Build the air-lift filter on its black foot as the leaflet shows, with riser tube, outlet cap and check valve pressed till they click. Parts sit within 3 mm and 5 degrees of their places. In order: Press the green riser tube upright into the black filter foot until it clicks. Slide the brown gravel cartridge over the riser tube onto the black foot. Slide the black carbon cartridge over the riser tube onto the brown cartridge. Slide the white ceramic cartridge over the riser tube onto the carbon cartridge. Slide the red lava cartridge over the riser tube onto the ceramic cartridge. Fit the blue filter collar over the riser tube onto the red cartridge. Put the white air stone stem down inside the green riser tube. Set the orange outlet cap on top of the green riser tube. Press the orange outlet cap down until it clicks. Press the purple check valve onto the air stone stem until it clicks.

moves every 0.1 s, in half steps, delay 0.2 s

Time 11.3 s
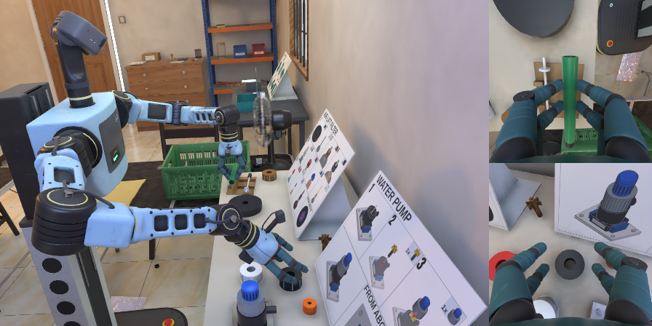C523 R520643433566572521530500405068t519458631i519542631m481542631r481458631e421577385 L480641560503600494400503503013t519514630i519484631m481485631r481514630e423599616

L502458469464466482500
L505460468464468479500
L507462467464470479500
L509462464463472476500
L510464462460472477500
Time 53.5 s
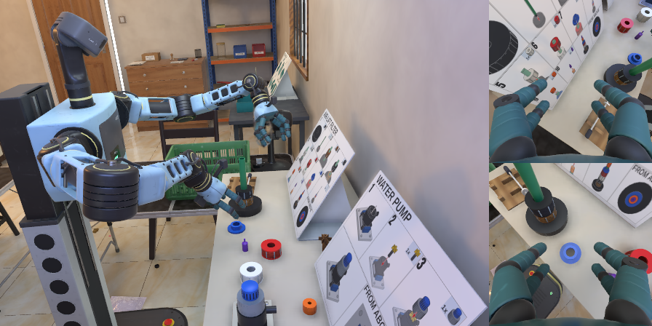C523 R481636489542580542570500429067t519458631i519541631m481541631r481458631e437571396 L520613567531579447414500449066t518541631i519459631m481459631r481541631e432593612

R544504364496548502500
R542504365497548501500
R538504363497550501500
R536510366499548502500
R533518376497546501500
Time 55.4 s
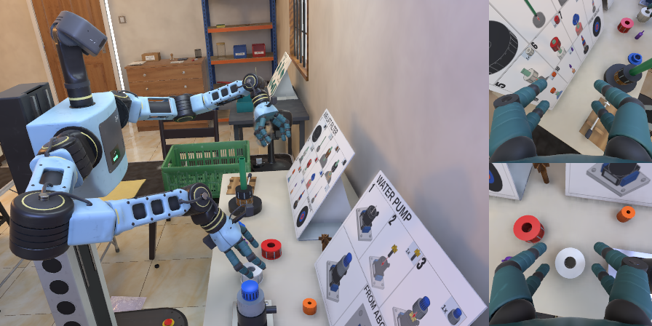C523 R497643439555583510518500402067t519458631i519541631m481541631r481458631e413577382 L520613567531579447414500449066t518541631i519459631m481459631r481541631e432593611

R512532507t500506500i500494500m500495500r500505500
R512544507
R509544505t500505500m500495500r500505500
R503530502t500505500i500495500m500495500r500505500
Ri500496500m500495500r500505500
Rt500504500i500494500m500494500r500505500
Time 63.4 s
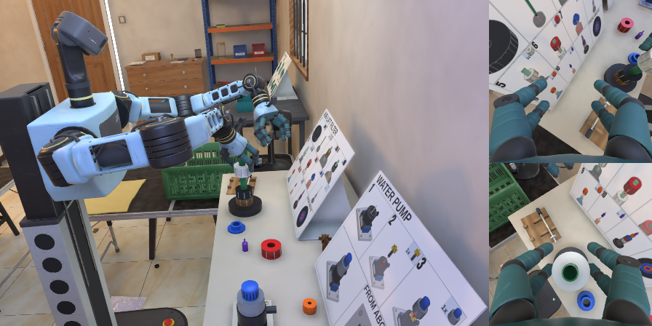C523 R493622529532583546582500442048t519468631i519532631m481533631r481467631e458564430 L520613567531579447414500449066t518541631i519459631m481459631r481541631e432593612

R497532498t500491500i500509500m500492498r500508498
Rm500494499r500506498
Ri500505500m500495499r500505499
Rt500498500m500496499r500504499
Rm500498500r500503500
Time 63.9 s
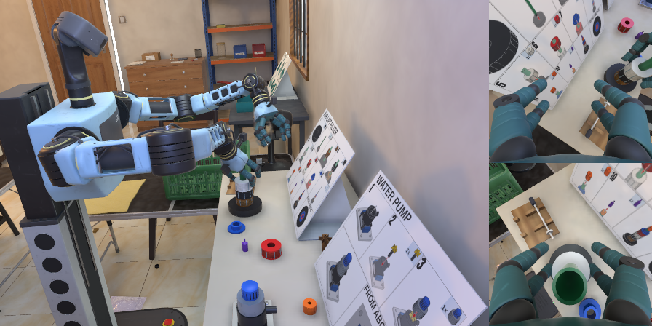C523 R493631529532583546582500442064t519460631i519540631m481534631r481466631e459567431 L520614567531579447414500449066t518541631i519459631m481459631r481541631e432593612

Rm500499500r500501500
Rm500501500r500499500
Rm500501500r500499500
Rm500502500r500498500
Rm500503500r500497500
Rm500505500r500495500
Rm500505500r500495500
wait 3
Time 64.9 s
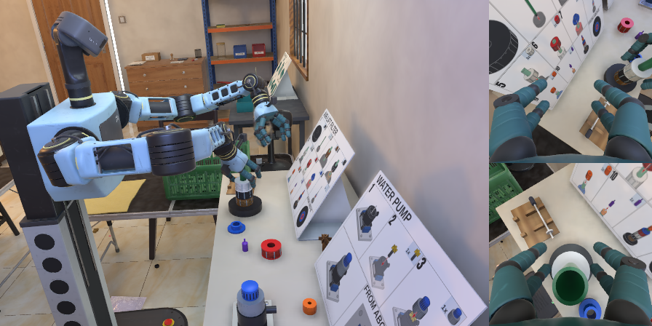C523 R493631529532583546582500442066t519459631i519541631m481540631r481460631e459567431 L520613567531579447414500449066t518541631i519459631m481459631r481541631e432593612

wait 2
R490480485i500501499m500501500r500499500
R477462468
R457458438501502498500i500501500
R441468410501504498500
R430486390503506499500e448490391
R431502376503508499500
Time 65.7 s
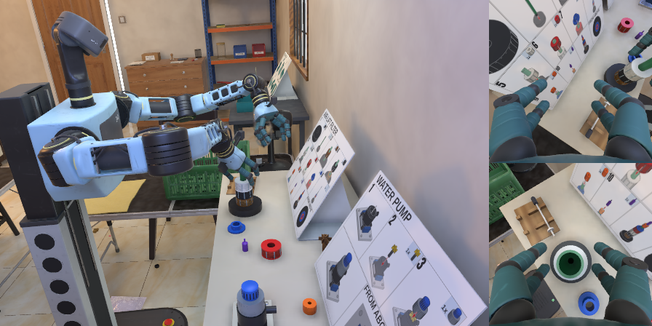C523 R489626523533583546581500442067t519459631i519542631m481542631r481459631e455565422 L520614568531579447414500449066t518541631i519459631m481459631r481541631e432593612

R445518371502512501500
R467528370500516500500
R506534374499520502500
R542538383499524502500
R574538393498526503500e455520458
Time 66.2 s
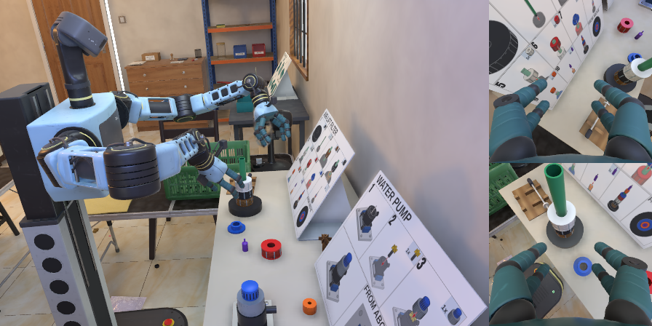C523 R479628500537581545577500436068t519459631i519542631m481542631r481459631e441568400 L520613567531579447414500449066t518541631i519459631m481459631r481541631e432593612

R590538400496526502500e469512470
R598532402497528501500e481508484
R600528403497528501500
R599528405497528501500
R592534413497526501500
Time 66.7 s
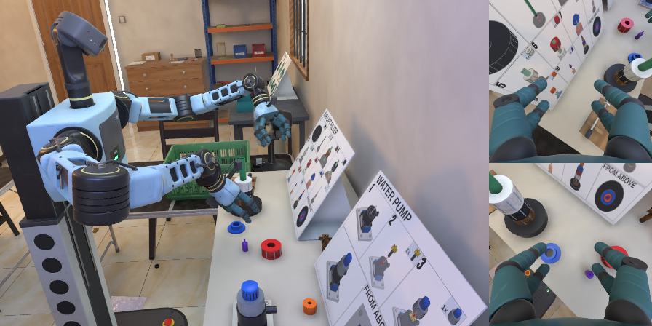C523 R494635479543582538565501424068t519459631i519542631m481542631r481459631e434571393 L521613567531579447414500449066t518541631i519459631m481459631r481541631e432593612

R574540436498520499500
R551540460
R527530481
hold
hold
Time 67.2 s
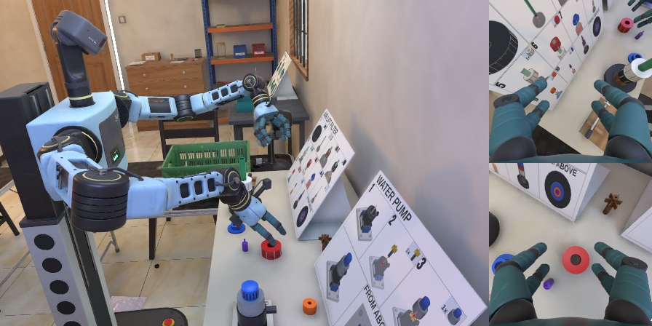C523 R509642465547583531554501416068t519459631i519542631m481542631r481459631e435573394 L521614567531579447414500449066t518541631i519459631m481459631r481541631e432593612

hold
hold
hold
R499500502
hold
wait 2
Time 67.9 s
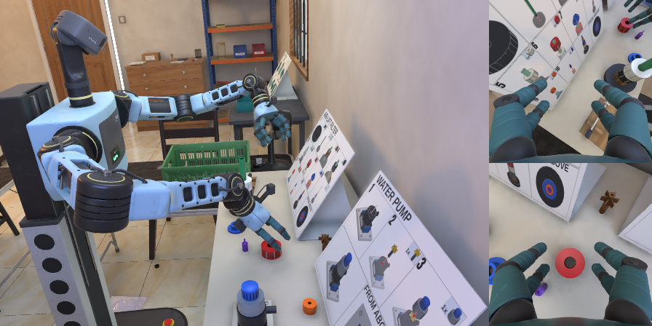C523 R511644465547583530554500416068t519459631i519542631m481542631r481459631e435574394 L520613567531579447414500449066t518541631i519459631m481459631r481541631e432593612

R503516506
R510534510t500505500i500494500m500495500r500506500
R510544510i500490500
R507544508t500505500i500495500m500495500e521510519 Le504500498
R502530504t500505500i500495500m500495500r500505500
R499516502t500505500i500497500m500495500r500504500
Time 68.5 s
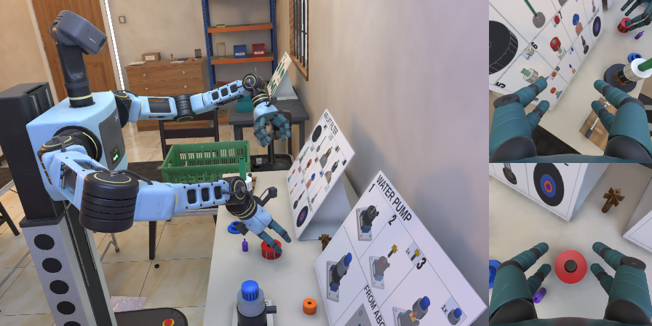C523 R512649466547583530554500416057t519463631i519536631m481538631r481463631e438576396 L520613567531579447414500449066t518541631i519459631m481459631r481541631e432593612

R498506499500502500500t500503500i500494499m500495500r500505500
Rt500509499i500485497m500486498r500514498
Rt500513497i500478494m500478495r500522495
R497500501t500499500i500503500m500498500r500501500
Ri500511502
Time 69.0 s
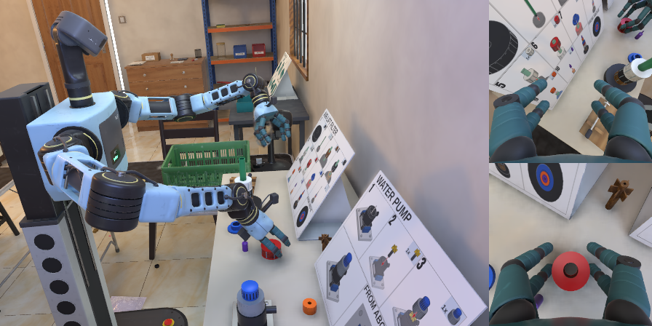C523 R512652466547583530553500415038t519472630i519525630m481533631r481468631e439576397 L520613567531579447414500449066t518541631i519459631m481459631r481541631e432593612

R497496501t500492502
R498482499m500497500
R498468499
R498456499m500496500r500502500
R497456501m500496500r500503500
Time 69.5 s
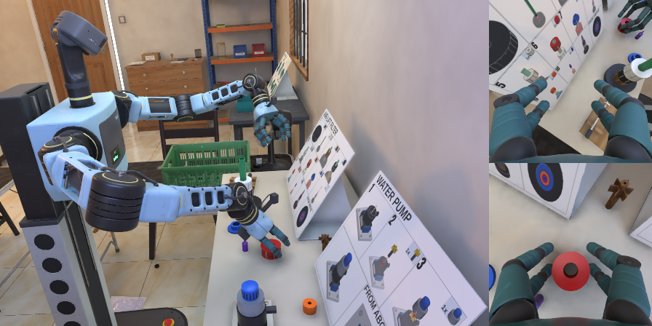C523 R512651466547583530553500415048t519468631i519532631m481534631r481466631e439575397 L520613567531579447414500449066t518541631i519459631m481459631r481541631e432593612

R499466502m500496500
Rm500496500r500504500
hold
Rm500495499
Rr500505500
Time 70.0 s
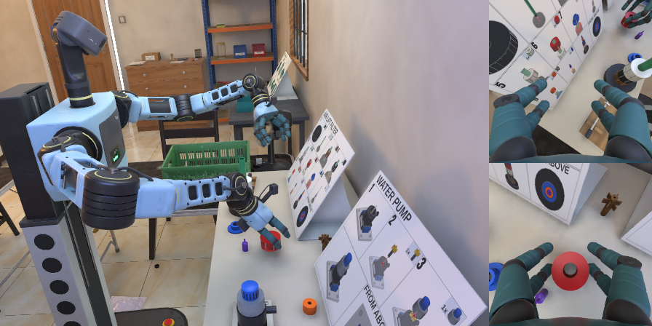C523 R512644466547583530553500415048t519468631i519532631m481533631r481466631e437574396 L520613567531579447414500449066t518541631i519459631m481459631r481541631e432593612

hold
R496494502
R493474512500496500500r500506499
R489448526500492500500m500495499
R481424553500486500500r500507499e511470513
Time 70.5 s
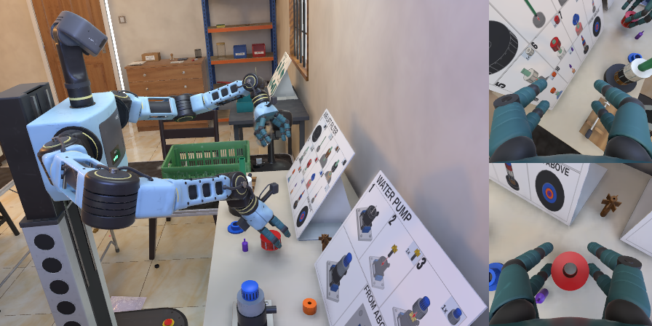C523 R512644466547583530553500415048t519468631i519532631m481533631r481466632e437573396 L520613567531579447414500449066t518541631i519459631m481459631r481541631e432593612

R472410581500478500500m500494499e521464524
R464404602500474500500e530456536
R461402611500470500500
R460400613500470500500r500507499
R460398613500470500500
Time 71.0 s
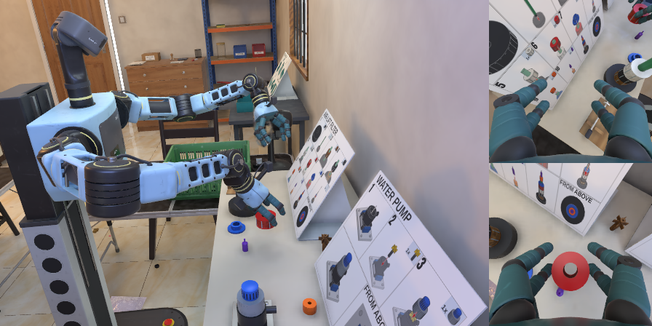C523 R509631477544583534561500421049t519468631i519532631m481533631r481467631e440568398 L520613567531579447414500449066t518541631i519459631m481459631r481541631e432593612

R460398613500470500500m500493500
R461402616500470500500
R460410620500468500500m500493499r500508498e538458578
R457420625502468501500m500492499e537460584
R454438631502470501500
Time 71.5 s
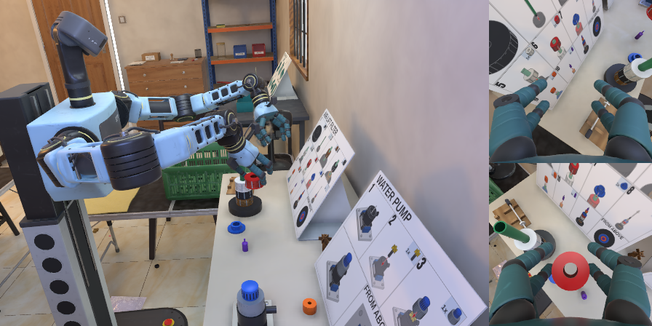C523 R501610502536583543577500436049t519468631i519532631m481533632r481467631e448559412 L520613567531579447414500449066t518541631i519459631m481459631r481541631e432593612

R454458628503472499500
R461492600503478499500r500508499
R474518566
R486526531503492499500m500491498
hold
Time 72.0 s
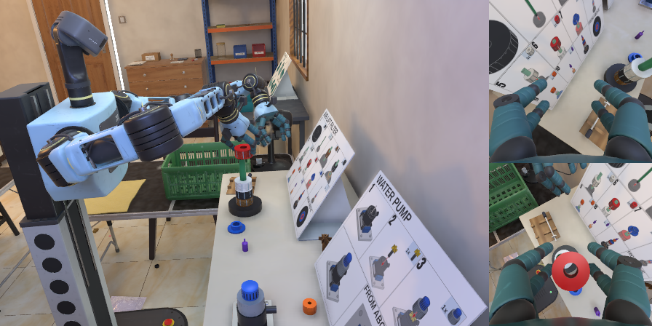C523 R494601524527583548587500451049t519468631i519532631m481533631r481467631e454554425 L520614567531579447414500449066t518541631i519459631m481459631r481541631e432593612

hold
hold
Rr500509499
Rm500491499
hold
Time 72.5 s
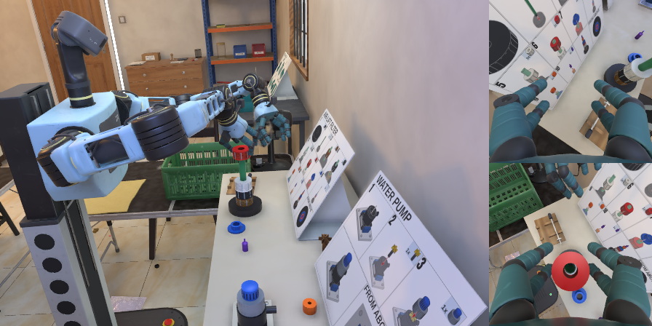C523 R493604529526583550589500454049t519468631i519532631m481533631r481467631e455556428 L520613567531579447414500449066t518541631i519459631m481459631r481541631e431593612

Rm500490499
R498498496
Rr500510499
R498498496
R498498496
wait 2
R497506498r500511499
R496512500m500489498
R496516500
R497514498
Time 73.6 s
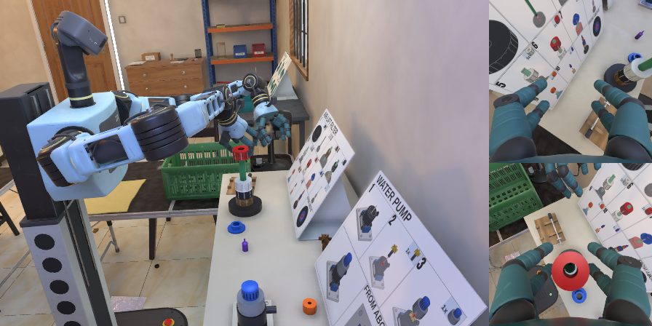C523 R493604528526583550589500454049t519468631i519532631m481533631r481467631e455556428 L520613567531579447414500449066t518541631i519459631m481459631r481541631e431593612

R497512498
R498510499
R498508499
Rr500512498
hold
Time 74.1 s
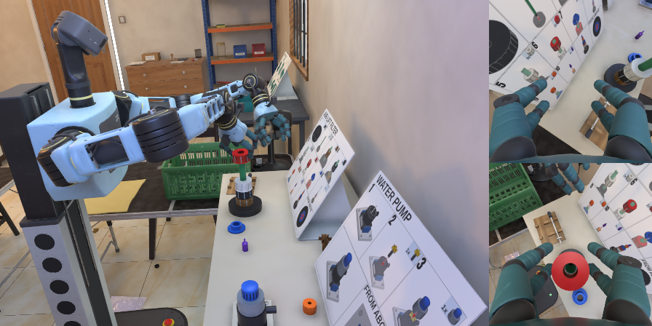C523 R492607529526583550589500454049t519468631i519532631m481533631r481467632e456557428 L520613567531579447414500449066t518541631i519459631m481459631r481541631e431593612

hold
Rm500488498
hold
R498502496
R497522498e501502503
R497548498r500513497
R498572499
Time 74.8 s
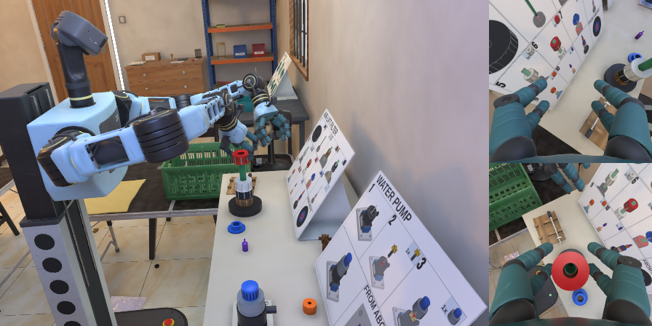C523 R492608529526583550589500454049t519468631i519532631m481533631r481467631e456557428 L520614567531579447414500449066t518541631i519459631m481459631r481541631e431593612

R497584498
R498576496
R497556498t500494499i500506500m500494498r500506498
R497532498t500491500i500509500m500498499r500502499
R497516498m500500499r500500499
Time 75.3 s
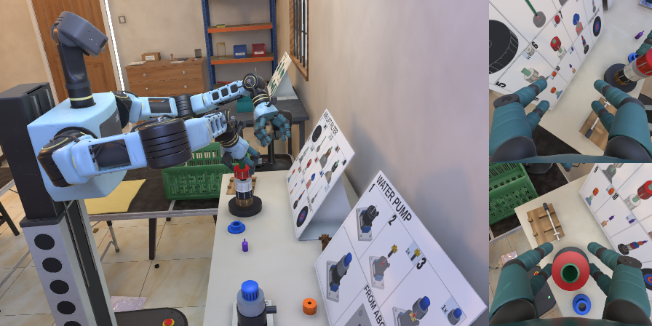C523 R493621529526583550589500454049t519468631i519532631m481533631r481467631e457562429 L520614567531579447414500449066t518541631i519459631m481459631r481541631e432593612

Rm500501500r500499500
Rm500502500r500498500
Rm500503500r500497500
Rm500504500r500495500
Rm500505501r500494501
Rm500505501
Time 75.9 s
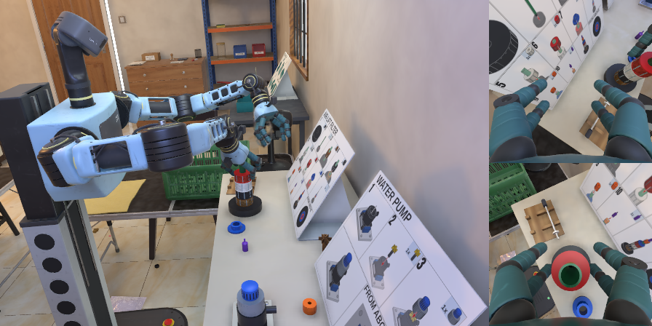C523 R492625529526583550589500454066t519459631i519541631m481536631r481464630e457564429 L520614567531579447414500449066t518541631i519459631m481459631r481541631e432593612

hold
hold
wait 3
R492482486
R483466469e487480471
R471460439505500496500
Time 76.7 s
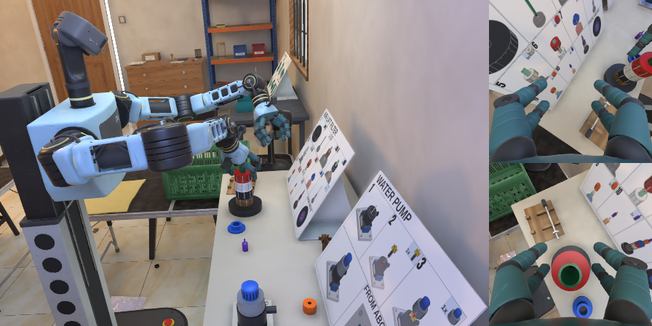C523 R492625529526583550589500454066t519459631i519541631m481541632r481459631e457563428 L520613567531579447414500449066t518541631i519459631m481459631r481541631e432593612

R456468412510500494500t500506500i500495501m500495500r500505500
R448486391517498491500t500510500m500490500r500510500
R445504380521498491500t500505500i500495500r500505500
R446522378525496489500t500505500i500495500m500495500r500505500
R450540383525498489500i500495500m500497500r500504500e387558368
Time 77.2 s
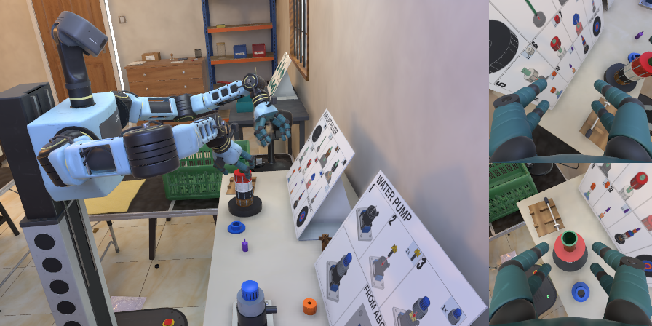C523 R486619515529579555589499454055t519466631i519537632m481536632r481465631e448563409 L520613567531579447414500449066t518541631i519459631m481459631r481541631e432593612

R468566403528498488500t500501500i500498500r500502500e399562400
R488590428528500488500t500505499i500493499m500491498r500508499
R511606458526502487500t500501500i500498500m500499500r500501500
R524610482523504488500i500499500m500501500
R523594497517502491500r500498500
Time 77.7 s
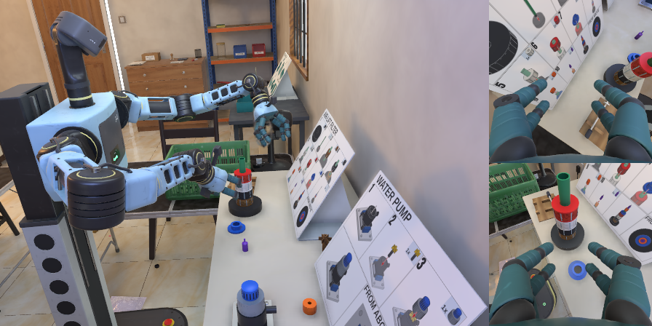C523 R480629496534565568589500455045t519470631i519531631m481528631r481470631e430575391 L520613567531579447414500449066t518541631i519459631m481459631r481541631e432593612

R516574505512502495500t500499500
R507544504506500497500
hold
R499508502
hold
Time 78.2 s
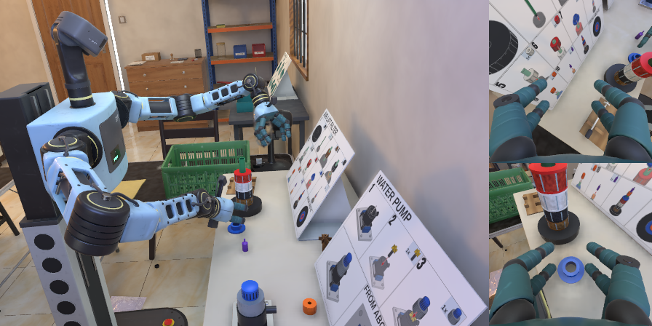C523 R484644495538556573589500454046t519469631i519531631m481531631r481469631e431583392 L521613567531579447414500449066t518541631i519459631m481459631r481541631e432593612

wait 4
R497498501
hold
hold
R501510510
R504522516t500505500i500495500m500495500r500505500
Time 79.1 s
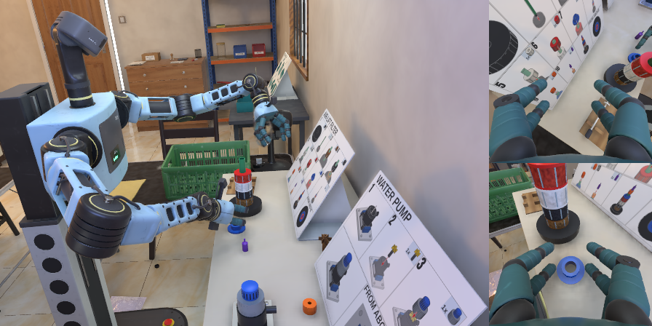C523 R484645496538556574589500454046t519469631i519531631m481531631r481469631e431584392 L520613567531579447414500449066t518541631i519459631m481459631r481541631e432593612

R504532516
R503534511t500505500i500495500m500495500r500505500
R500524504t500505500i500495500m500494500r500505500
Rt500505500i500495500m500494500r500505500
Rt500503499i500495499m500495499r500505499
